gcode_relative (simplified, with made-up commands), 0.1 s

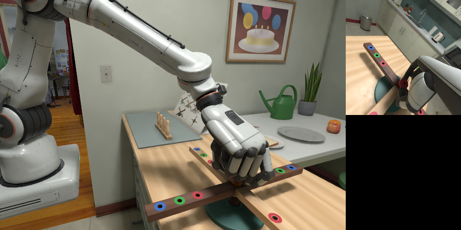R 554 -393 88, 0 0 -100, 29 -96 0, 13, tips 24 42 154, 25 90 157, 9 63 90, -14 60 80, -31 60 72. Base. Camera 247 -666 367, 42 86 -28, 90 -43 1

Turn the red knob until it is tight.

G91 G1 X0.0 Y0.0 Z0.0 A-0.2 B0.0 C-10.1 S0.0
